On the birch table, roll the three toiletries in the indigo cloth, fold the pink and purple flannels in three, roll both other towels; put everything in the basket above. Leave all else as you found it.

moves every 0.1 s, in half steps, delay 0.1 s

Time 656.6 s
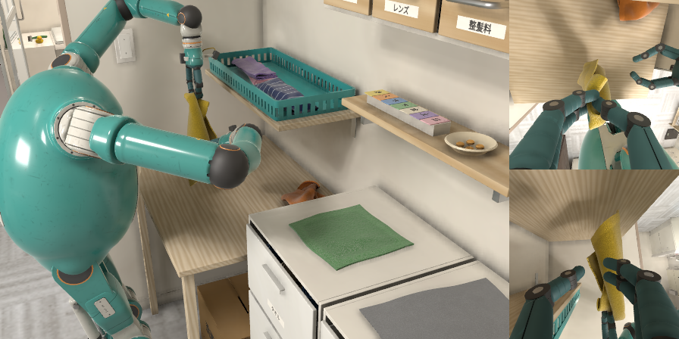C526 R475660625466544583407500462026t500478646i512521647m488521647e484621503 L455629652504599490533489406000t500505643i512499643m488489647e394568704

Li500504498
hold
hold
Lm500516493
hold
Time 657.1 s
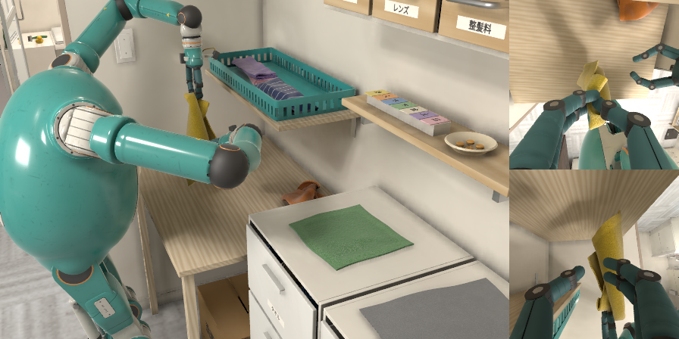C526 R475660625466544583407500462026t500478646i512521647m488521647e484621503 L455629652504599490533489406000t500505643i512500643m488489647e394568704

hold
hold
hold
hold
hold
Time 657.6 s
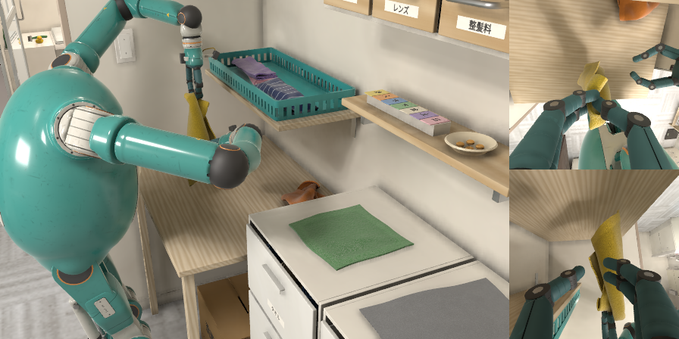C526 R475660625466544583407500462026t500478646i512521647m488521647e484621503 L455629652504599490533489406000t500505643i512500643m488489647e394568704

hold
hold
hold
hold
hold
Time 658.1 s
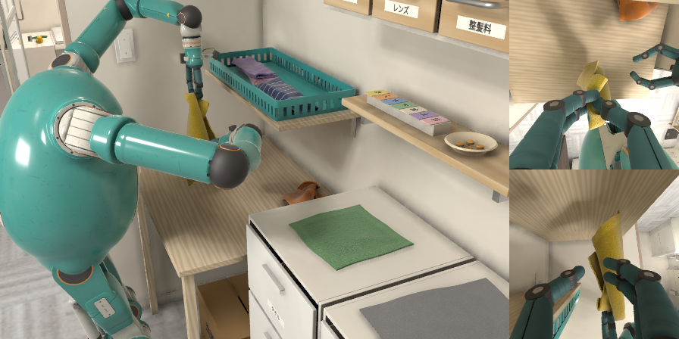C526 R475660625466544583407500462026t500478646i512521647m488521647e484621503 L455629652504599490533489406000t500505643i512500643m488489647e394568704

hold
hold
hold
hold
R499500502501500498500 L500500500501510498500
R498500504502500496500 L500500500501522498500
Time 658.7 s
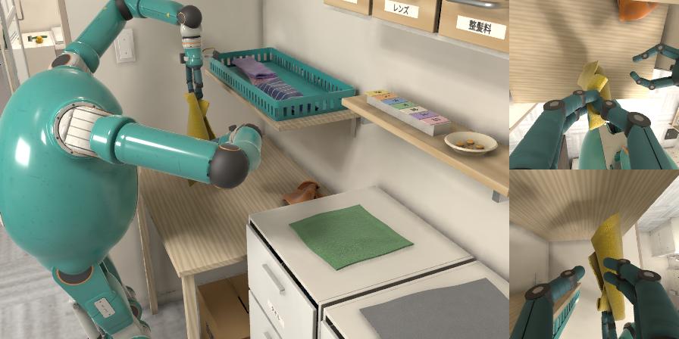C526 R475660625466544583407500462026t500478646i512521647m488521647e484621503 L455629652504599490532490406000t500505643i512500643m488489647e394568704

R496498505504500497500 L500500500501526498500
R497496505504500497500 L500500500501526498500
R497496507504500497500 L500500500501526498500
R494496508504500497500 L500500500502526496500
R494498508502500496500 L500500500502526496500
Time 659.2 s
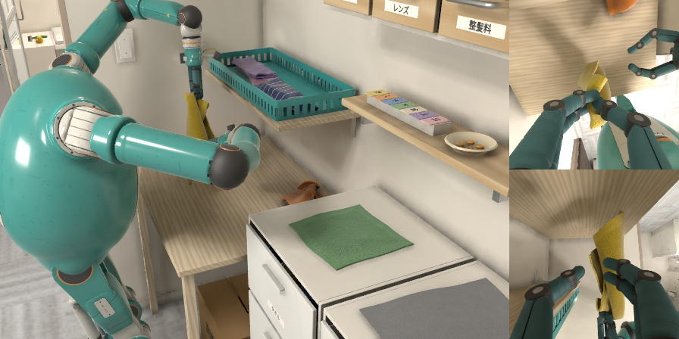C526 R474659627467542584408504462026t500478646i512521647m488521647e485622504 L455629652503599490508490401000t500505643i512500643m488490647e394570705

R496496509502500496500 L500500500501526498500
R495496511504500497500 L502500501499524497500
R496496509504500497500 L502500501499524497500
R497498507502500496500 L500500500502526496500e499496497
R497498507502500496500 L501500498502526496500
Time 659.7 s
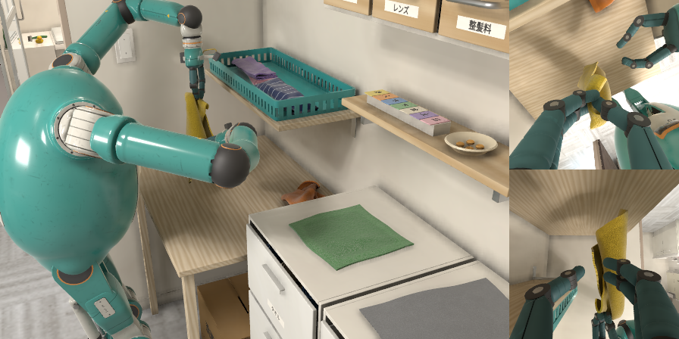C526 R473658629469541585408508462026t500478646i512521647m488521647e485621505 L455629653504599490483491402000t500505643i512499643m488490647e395571705

R496498505504500497500 L501498498501526498500
L500500500501524498500
R499498502501500498500 L500500500501514498500
hold
R500500500
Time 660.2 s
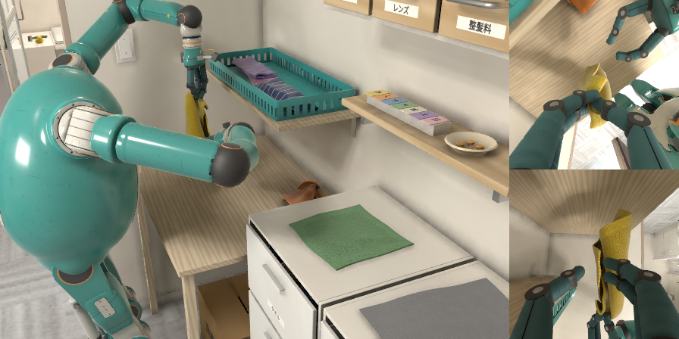C526 R472658630469541586408510462026t500478646i512521647m488521647e485621506 L455629652504599491465493407000t500505643i512499643m488490647e395571705

hold
hold
hold
hold
hold
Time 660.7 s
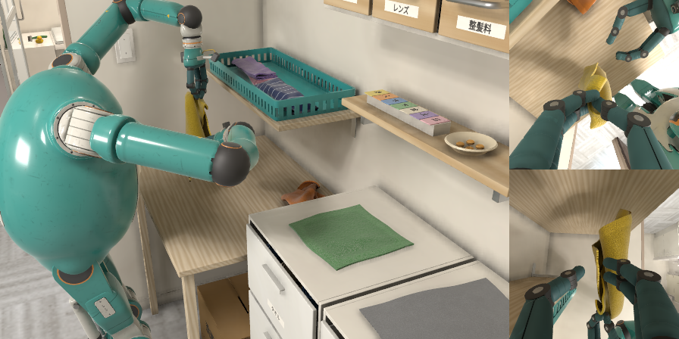C526 R472658630469541586408510462026t500478646i512521647m488521647e485621506 L455629652504599491465493407000t500505643i512499643m488490647e395571705

hold
hold
hold
hold
hold
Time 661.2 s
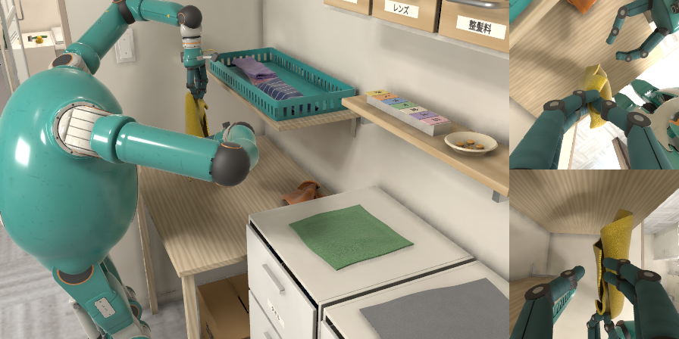C526 R472658630469541586408510462026t500478646i512521647m488521647e485621506 L455629652504599491465493407000t500505643i512499643m488490647e395571705

hold
hold
hold
hold
hold
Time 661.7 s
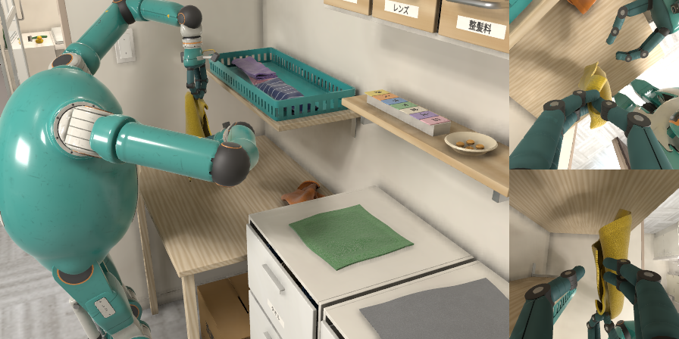C526 R472658630469541586408510462026t500478646i512521647m488521647e485621506 L455629652504599491465493407000t500505643i512499643m488490647e395571705

hold
hold
hold
hold
hold
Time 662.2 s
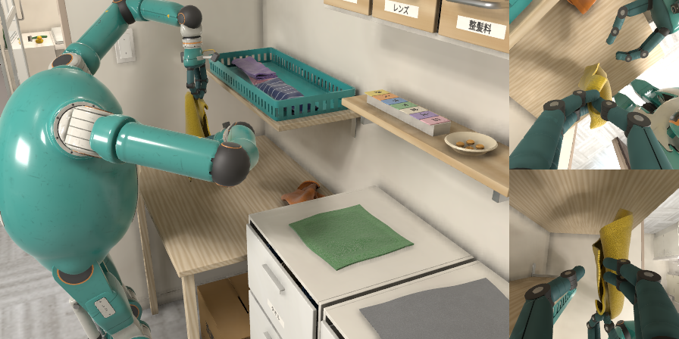C526 R472658630469541586408510462026t500478646i512521647m488521647e485621506 L455629652504599491465493407000t500505643i512499643m488490647e395571705

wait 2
R499506511501500503500
R498512523501500507500
R495516533499500506500
R493518539499500506500e510512540
R488520543e508510544
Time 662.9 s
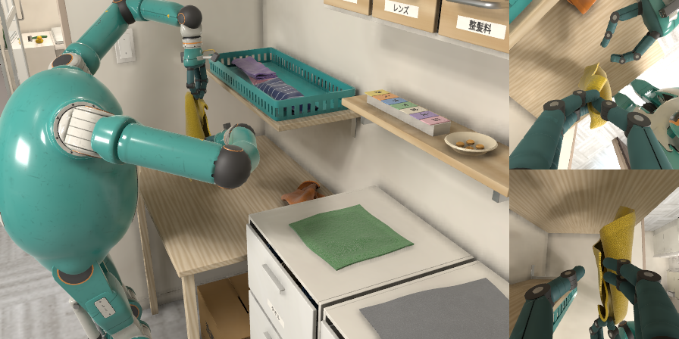C526 R472660636468539586408507462026t500478646i512521647m488521647e486625513 L455629652504599491465493407000t500505643i512499643m488490647e395571705

R487520542e507510545
R486516538e504504537
R489514528e503504530
R495506515500500500500e503500517
hold
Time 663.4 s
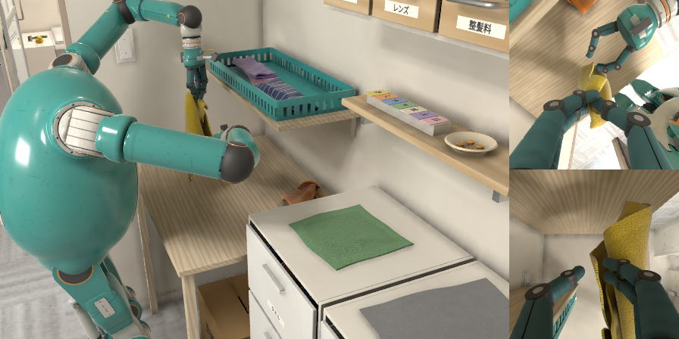C526 R468665645467539586408505462026t500478646i512521647m488521647e488627522 L455629652504599491465493407000t500505643i512499643m488490647e395571705

hold
hold
hold
hold
R500500500
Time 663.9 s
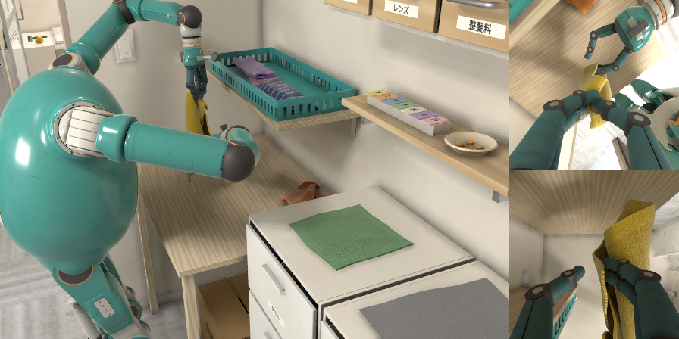C526 R468665646467539586408505462026t500478646i512521647m488521647e488627522 L455629652504599491465493407000t500505643i512499643m488490647e395571705

hold
hold
hold
hold
hold
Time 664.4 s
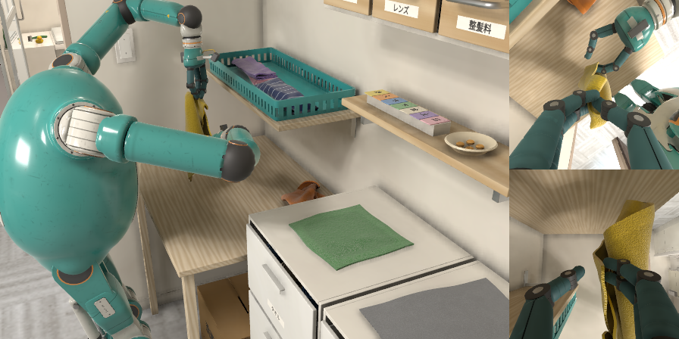C526 R468665646467539586408505462026t500478646i512521647m488521647e488627522 L455629652504599491465493407000t500505643i512499643m488490647e395571705

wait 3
Rt500501500i500499500
R498500499t500505499i500496499m500497499
R496498500t500504500i500496500m500497500
R494498499t500504499i500497499m500497499
R495498497t500508497i500494498m500493498
R496500498t500504500i500495500m500496500
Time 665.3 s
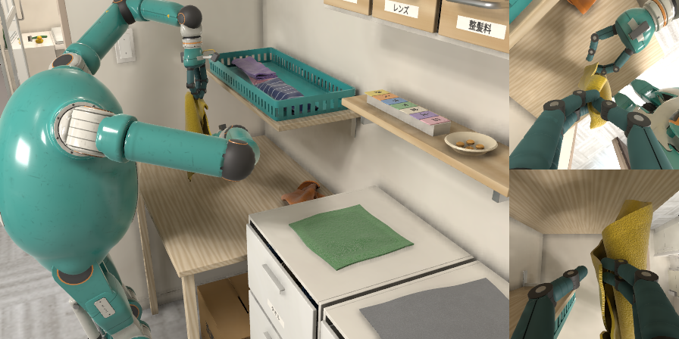C526 R467665645467539586408505462017t500483645i512517646m488518646e488626522 L455629652504599491465493407000t500505643i512499643m488490647e395571705

R496500498t500503501i500497501m500497501
R495500497t500501502i500498501m500498501
R495500497t500503501i500496501m500497501
R494500499t500505500i500495500m500495500
R494500499t500505500i500495500
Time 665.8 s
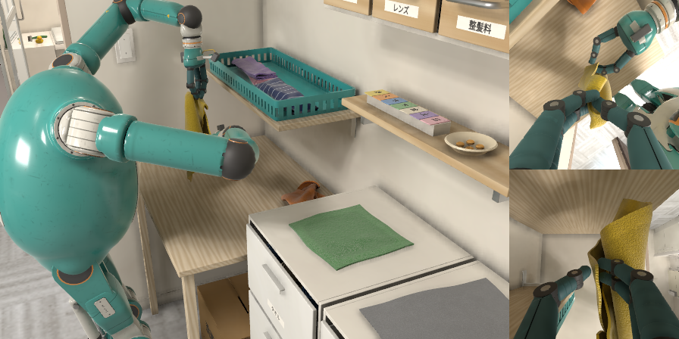C526 R466665645467539586408505462006t500488646i512511647m488513647e488625521 L455629652504599491465493407000t500505643i512499643m488490647e395571705

R496500498t500505500i500494500m500495500
Rt500505500i500495500m500495500
Rt500505500i500494500m500495500
Rt500506500i500493500m500494500
Rt500503499i500493499m500494499
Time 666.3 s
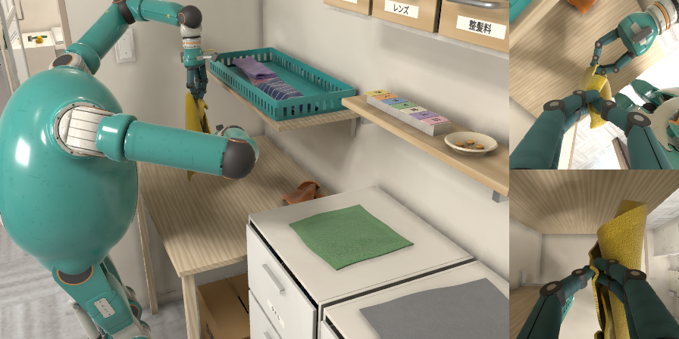C526 R465665645467539586408505462000t500492647i512507648m488508648e488625521 L455629652504599491465493407000t500505643i512499643m488490647e395571705

Rt500502498m500493499
Rt500508497i500492497m500494498
Rt500515494i500489495m500491496
Rt500521490i500485492m500487493
Rt500521489i500484491m500485492
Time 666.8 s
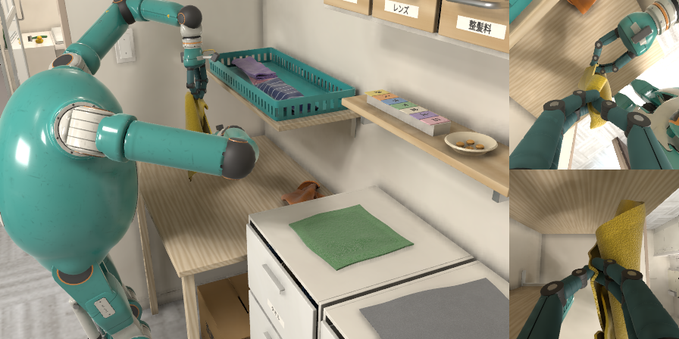C526 R465665645467539586408505462000t500493647i512504648m488506648e488625521 L455629652504599491465493407000t500505643i512499643m488490647e395571705

hold
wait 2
R501492494488500497500 L499502502
R505480485477502492500 L499506502498498499500
R512466475474502490500 L499510502496496498500
R513460464471502491500e496382500 L500514504
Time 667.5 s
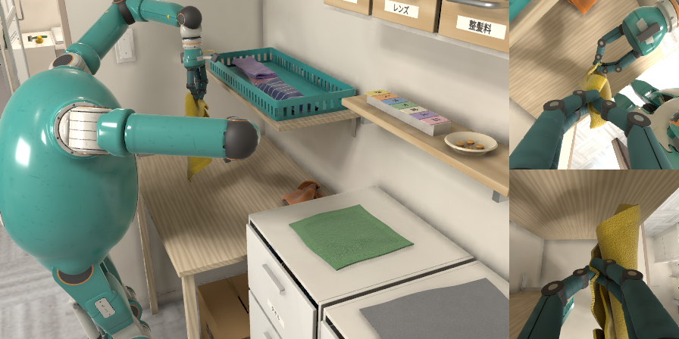C526 R466661641470551580408505462000t500494646i512504647m488506647e490608523 L455630653505599489466492406000t500505643i512499643m488490647e394572706

R515454454471502491500e488388492 L501516503497498501500
R516450452474500490500i500485493e482406482 L501518503497496501500
R516456452473500492500 L501522503497496501500
R514458456473500492500 L502520501496496498500
R513466458473500492500 L504524495496494498500
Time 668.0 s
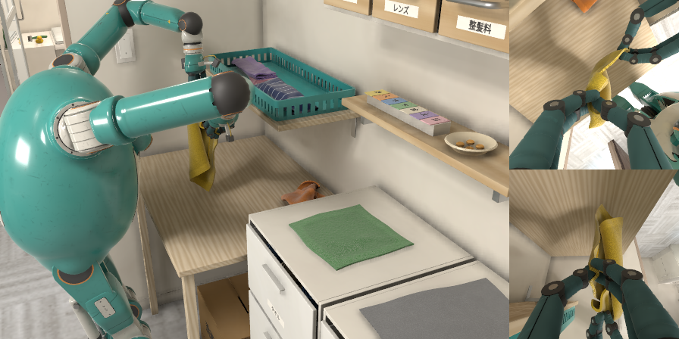C526 R470650629476571566408504462000t500494646i512503647m488506647e486587520 L456634653505599487469489406000t500505643i512500643m488490647e394574707

R515470459473500492500 L508526488494492499500
R515472459473500492500e481454498 L514530476494492499500
R515474459473500492500e481456498 L517532468494492499500
R515476459473500492500e484462501 L518532462494490499500
R514482462475500492500e487468505 L518534462492490498500
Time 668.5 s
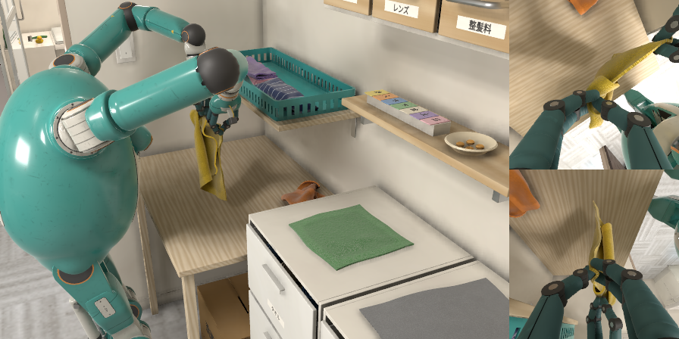C526 R475643617482587546408502462000t500494646i512503647m488506647e481574518 L459642647507598482476484404000t500506643i512500643m488490647e398577707

R513482468475500492500 L516530466492492498500t500489495
R511482472476500491500 L513524473494492499500i500504498m500515494
R508488477479500492500 L509522480494490499500t500493497i500501499m500511495
R507492481485500495500 L508518484494488499500t500502500i500493502m500503498
R507492486488500497500 L507516486493488501500t500508502i500487503m500497499
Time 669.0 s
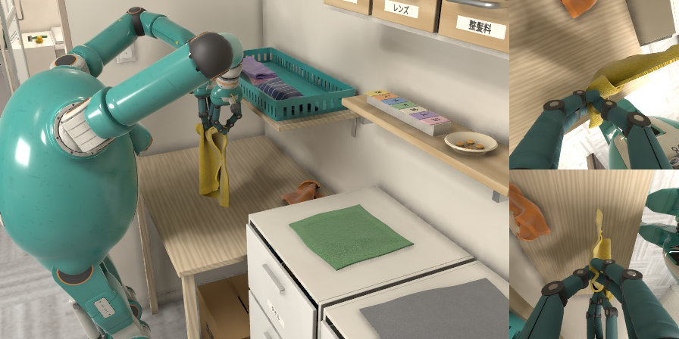C526 R478639608490596525408500462000t500494646i512503647m488506647e478566521 L463650638510596475486477404000t500506643i512499643m488489648e405581705

R507492486491500496500 L505514489493490501500t500508502i500488503
R504492486491500496500 L504512491493490501500t500511502i500487503m500494499e500502500
R502494487489500495500 L504510491493488501500i500493501
R502496490489500495500 L505510494492488498500t500509500i500493500m500493499
R504498491488500497500 L503512499491488500500t500503500i500496500m500496500
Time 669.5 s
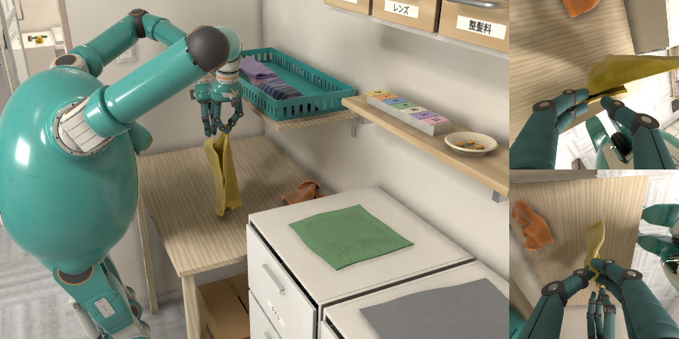C526 R479637604494599516408500462000t500494646i512503647m488506647e476563522 L465653635512595470496470405019t500520646i512484647m488483646e405583705

R505496489490500498500m500486493 L500510504490484502500t500504500i500494500m500495500
R505496489491500496500 L498508510489480504500i500495500m500496500
R504496486491500496500 L495508515488476506500t500504500i500494500m500495500
R503496488493500497500 L493506519488476507500
R504498491493500497500 L493508519488476507500t500505499i500494500m500494500
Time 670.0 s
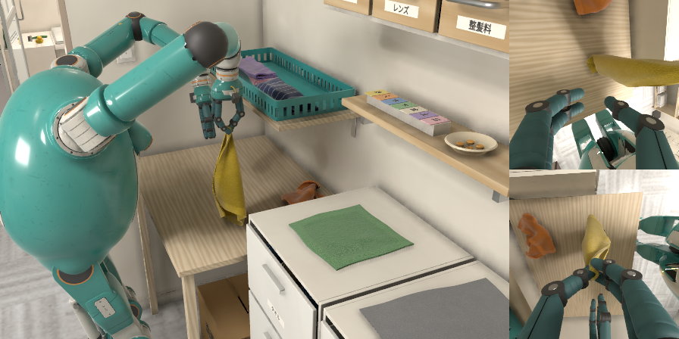C526 R481636601497600507408500462000t500494646i512503647m488506647e475561524 L464656638515591462516460410031t500525646i512476647m488477646e401586709

R503500493491500496500 L494508517488476506500i500496500m500496500
R502500496e495490511 L496510514487476509500t500503500
R501498498496500500500 L497508512486474511500t500501500
R502498496 L498510510485474513500
R502498496498500499500 L498510508485474513500
